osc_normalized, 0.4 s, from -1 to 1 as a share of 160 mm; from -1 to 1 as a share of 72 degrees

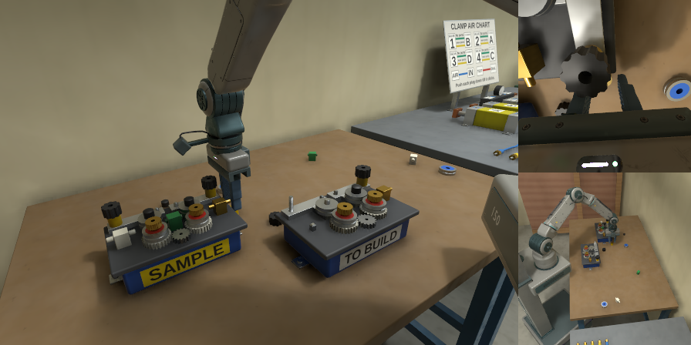R 625 -85 39, 0 -1 -100, 80 -61 0, 35. Base. Camera 345 397 359, 36 -83 -42, -92 -38 -5

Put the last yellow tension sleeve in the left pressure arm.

[-0.002, 0.002, -0.142, 0.005, -0.004, -0.001, 0.37, 0.000, 0.000, 0.000]
